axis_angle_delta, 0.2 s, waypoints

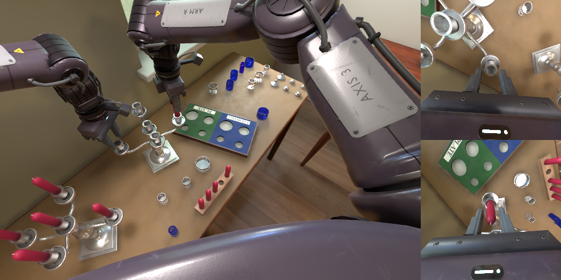R 595 -11 1025, 0 0 -100, -97 -25 0, 31. L 523 191 994, -1 0 -100, -91 41 1, 34. Base. Camera 127 -15 1498, 54 -13 -83, -23 -97 0

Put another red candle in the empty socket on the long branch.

right position: 0.0 0.0 0.3; gripper: 3.2
left position: -0.4 -0.1 0.1; rotation: -0.12 0.09 0.99 0.2
base: 0.0 0.0 0.0
